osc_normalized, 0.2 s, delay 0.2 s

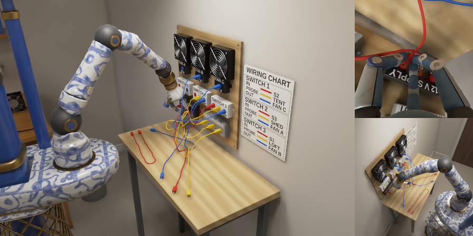R 578 231 116, 37 7 -92, -25 97 -3, 5, tips 0 -21 145, 4 2 146, -6 2 148. Base. Camera 179 -1123 771, 23 87 -44, 96 -28 -4

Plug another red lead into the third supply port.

[0.025, 0.003, -0.001, 0.000, 0.000, 0.000, 0.65, 0.000, 0.000, 0.000, 0.000, 0.000, 0.000, 0.000, 0.000, 0.000, 0.000, 0.000, 0.000]
